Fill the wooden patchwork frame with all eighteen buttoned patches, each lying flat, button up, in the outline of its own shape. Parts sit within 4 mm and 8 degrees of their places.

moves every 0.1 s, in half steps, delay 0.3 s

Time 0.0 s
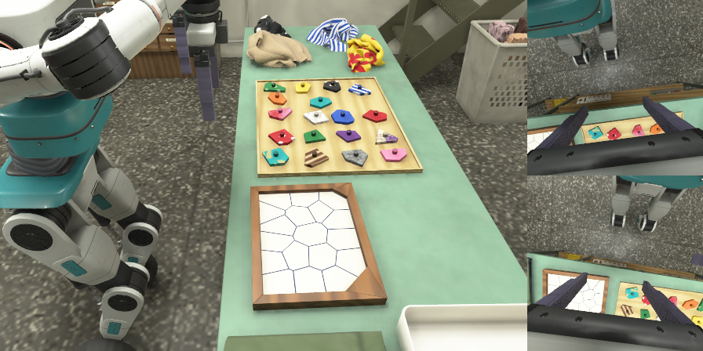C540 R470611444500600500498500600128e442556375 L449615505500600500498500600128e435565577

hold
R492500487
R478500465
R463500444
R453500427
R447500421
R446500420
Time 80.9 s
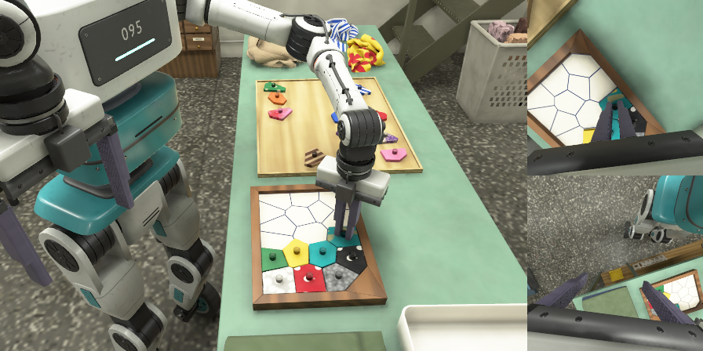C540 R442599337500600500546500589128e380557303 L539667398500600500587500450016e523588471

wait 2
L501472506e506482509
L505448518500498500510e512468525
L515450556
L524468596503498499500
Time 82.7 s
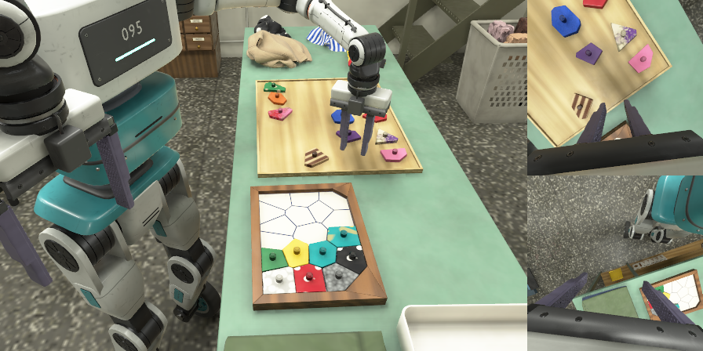C540 R442599337500600500546500589128e380557303 L556657467503600504589499455042e513577529

L529502621506498499500
L530498622504496498500
L530498622
L530500622503498499500
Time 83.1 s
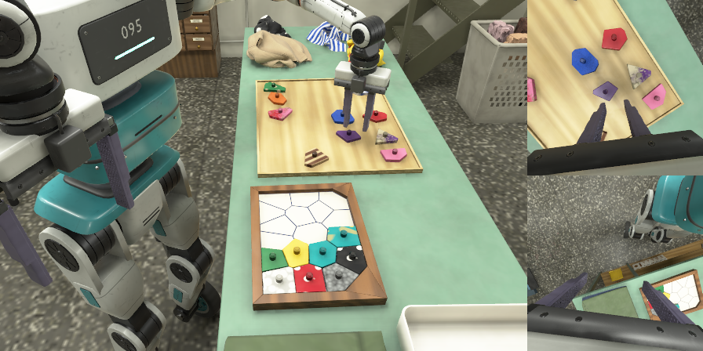C540 R442599337500600500546500589128e380557303 L563657497503600507590500457042e505574540

L529500621504498498500
L529500621504496498500
L530500622504496498500
L530502622504498498500
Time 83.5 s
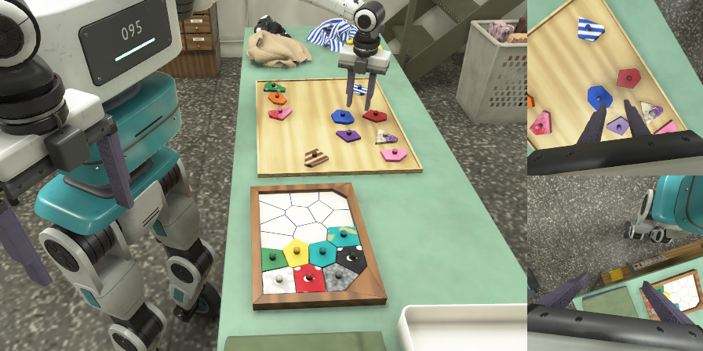C540 R442599337500600500546500589128e380557303 L569657524504600509591500459042e499572546

L530502620504498498500
L527506613504498498500
L522518588504498498500
L517524557
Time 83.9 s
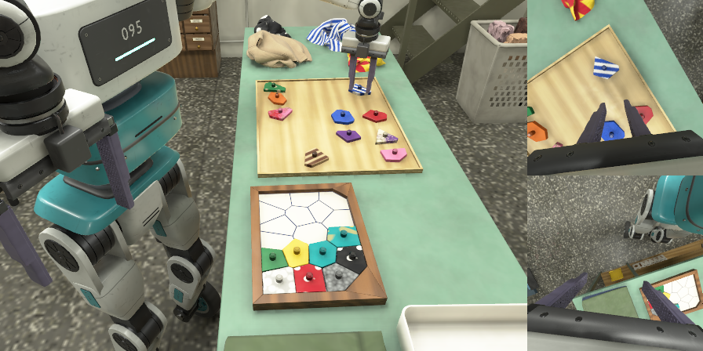C540 R442599337500600500546500589128e380557303 L575657551504599511592500461042e499573545

L509518526
hold
hold
hold
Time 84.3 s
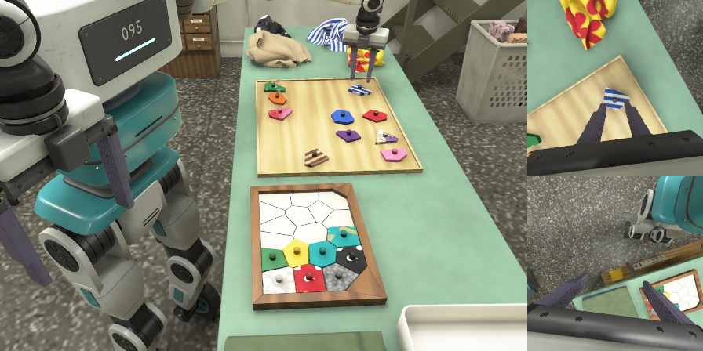C540 R442599337500600500546500589128e380557303 L578661565505599512592500462042e504577540

L502516501
L503530502501500498488
L503532499e512506489
L501526498e508506491
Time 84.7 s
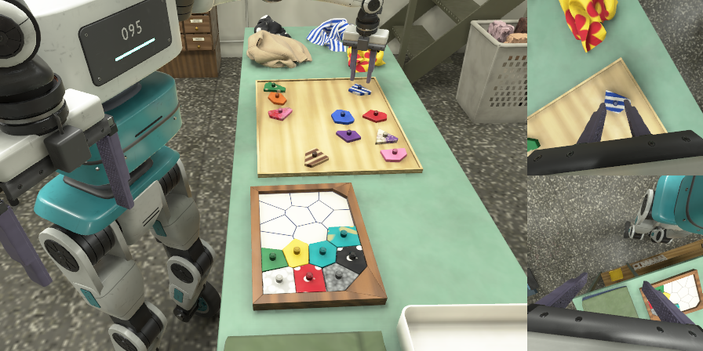C540 R442599337500600500546500589128e380557303 L579661565505599512592500462042e504577540

L501514498e506504495
Le503502499
hold
L499500502500500500470
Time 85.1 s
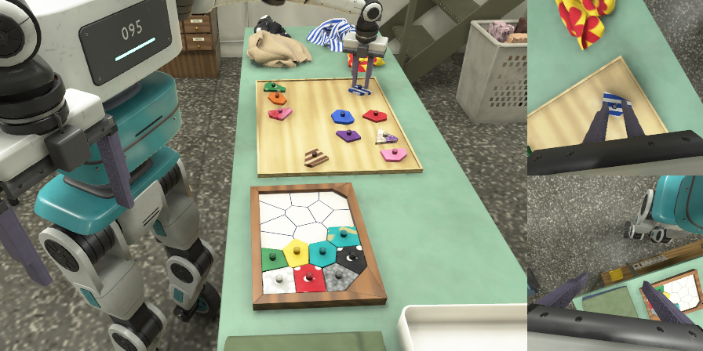C540 R442599337500600500546500589128e380557303 L579668565506599513592500462030e506579538

hold
hold
L500500500
hold
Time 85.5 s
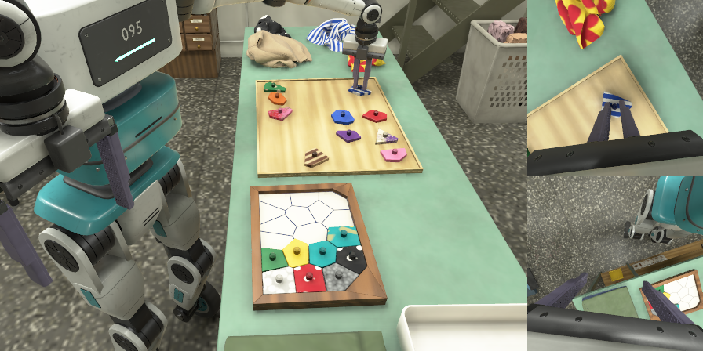C540 R442599337500600500546500589128e380557303 L579668565506599513592500462013e506579538

hold
L498470496
L495444487499498502500
L481440460499494502500
L470452431500492500500
L459468411500490500500
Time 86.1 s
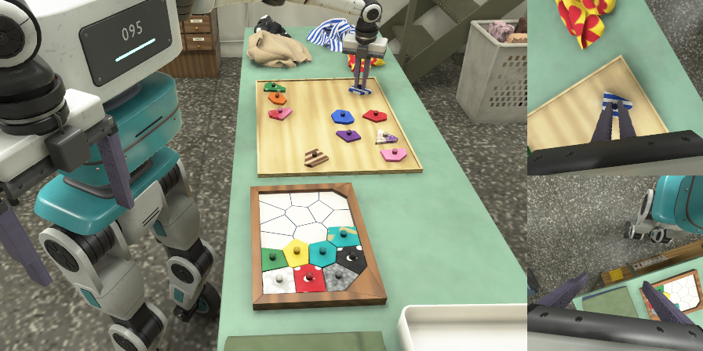C540 R442599337500600500546500589128e380557303 L578662564505599513593500462013e503576541

L449484393499486502500
L446496384499486502500
L446502381499486502500
L443502381498484503500
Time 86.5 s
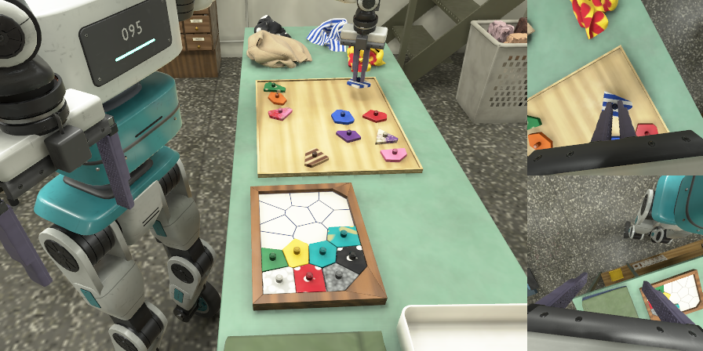C540 R442599337500600500546500589128e380557303 L570654545505599514595499470013e494571549

L444502380498484503500
L444502380499486502500
L446502381499486502500
L445502382499486502500
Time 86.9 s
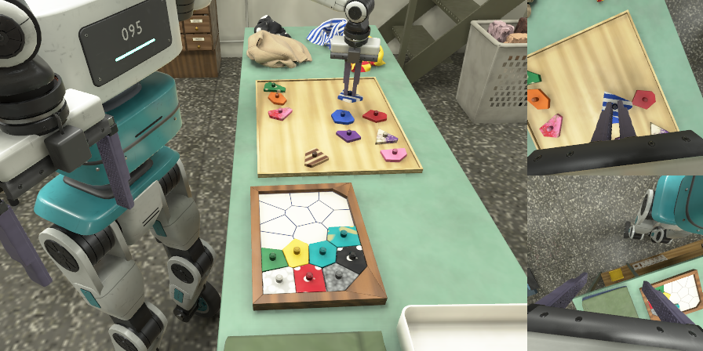C540 R442599337500600500546500589128e380557303 L558654520503599514598499481013e494571549

L445502382499486502500
L446502381499486502500
L446502381499486502500
L446502384499486502500e553518437
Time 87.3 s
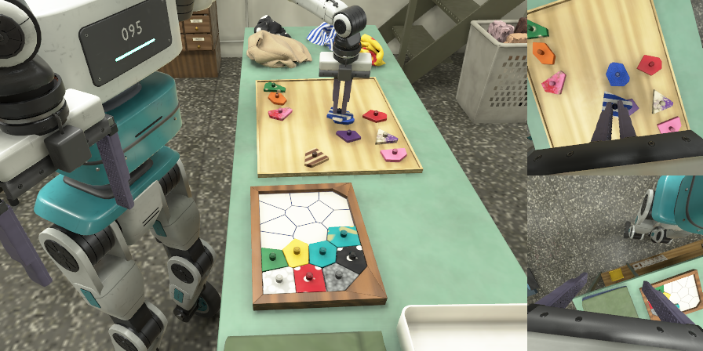C540 R442599337500600500546500589128e380557303 L548654497502599514599499490013e501574544

L446500384499484502500
L446498384499484502500e553516415
L445500382499486502500e550516406
L446500384500486500500
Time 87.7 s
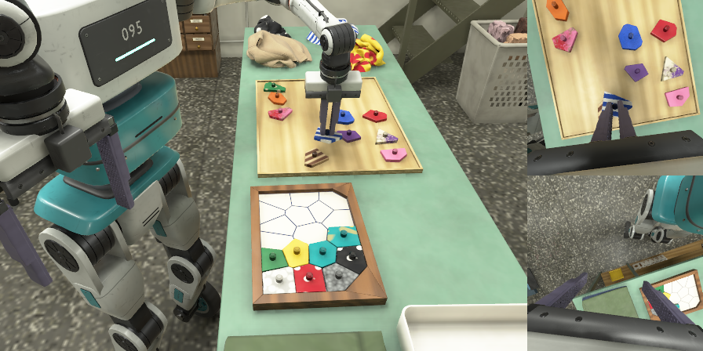C540 R442599337500600500546500589128e380557303 L535654468500599514600500502013e513578530

L446502384500486500500
L446500384498486499500
L445500382497486501500
L446500384497486501500e508514385
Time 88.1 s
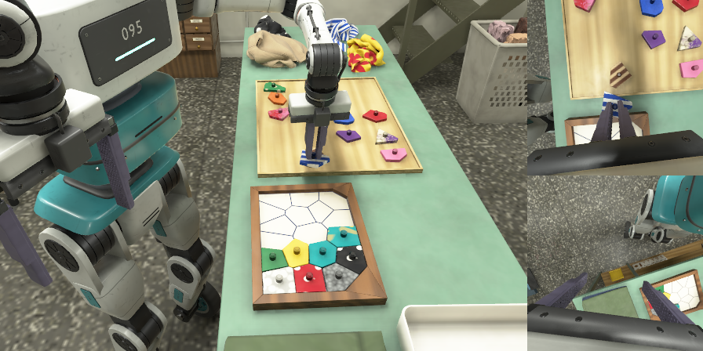C540 R442599337500600500546500589128e380557303 L523655442498599515599500513013e523583507

L447502382498486499500e499510381
L448508385498486499500e488512383
L449520390499486502500
L460532417497490501500
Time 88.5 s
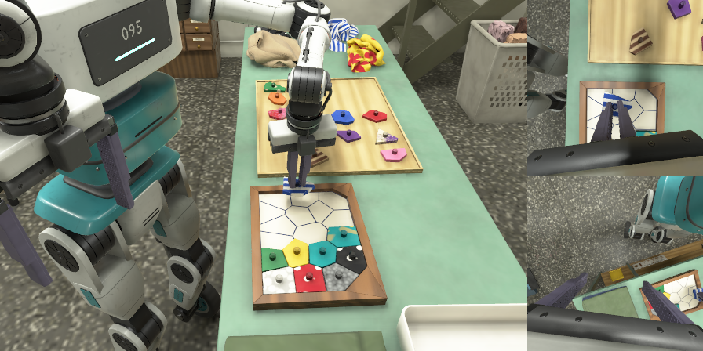C540 R442599337500600500546500589128e380557303 L513655420497599514598500522013e525586481

L478542454498494499500
L494536481
L499518494497500501500
hold
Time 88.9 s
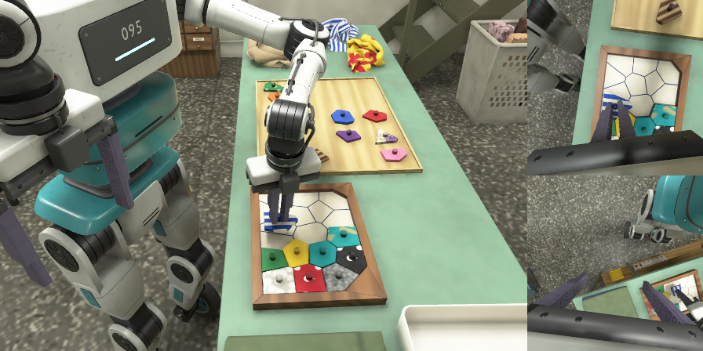C540 R442599337500600500546500589128e380557303 L503661398496599514595499531013e520591463

hold
hold
L500506500
L501512498
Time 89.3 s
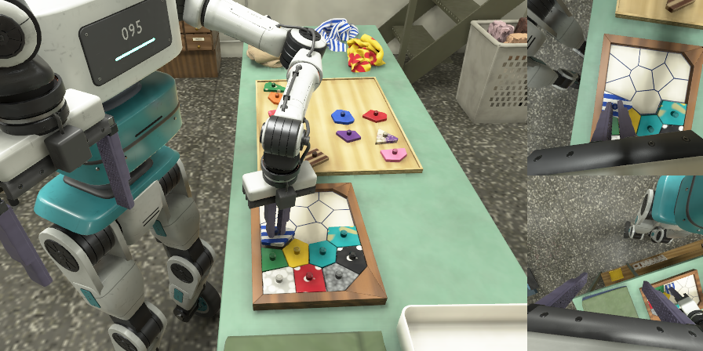C540 R442599337500600500546500589128e380557303 L503663398496599513595500531013e519592463

L499516497
L498514496
L498508496
hold
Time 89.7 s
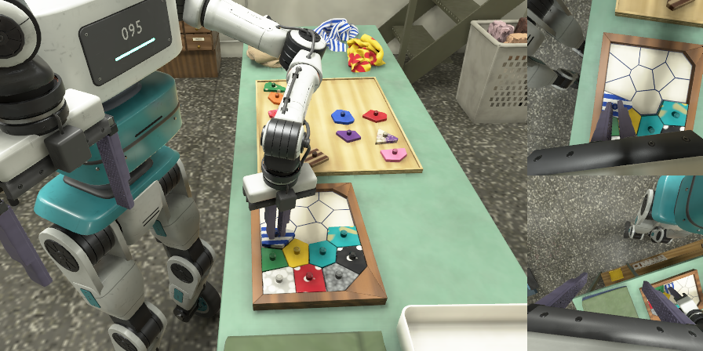C540 R442599337500600500546500589128e380557303 L503666397496599513595500531013e519593462

hold
hold
L500500500500500500519
hold
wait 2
